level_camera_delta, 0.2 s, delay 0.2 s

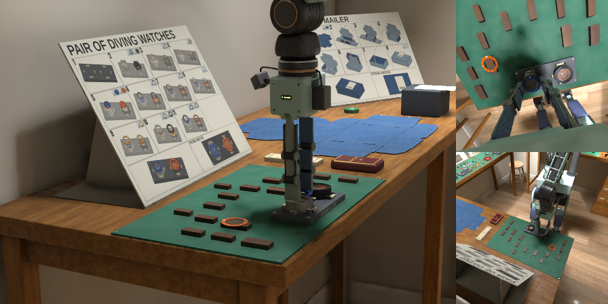R 111 342 1219, 1 100 0, 47 -1 88, 42. Base. Camera 399, 0 23 97, 100 2 0

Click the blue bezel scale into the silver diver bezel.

R500505500500499500497 B500500500
